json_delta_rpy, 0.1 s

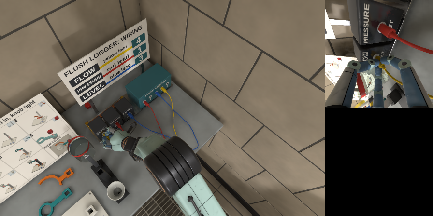R 638 -12 64, 81 20 -55, -58 36 -73, 7, tips 0 -7 143, 13 5 144, -12 5 145. Base. Camera 200 61 995, 34 -33 -88, -72 -70 -1

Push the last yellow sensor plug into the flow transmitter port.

{"arm": {"position": {"x": 0.7, "y": 0.2, "z": 0.2}, "grip": 0.00}}
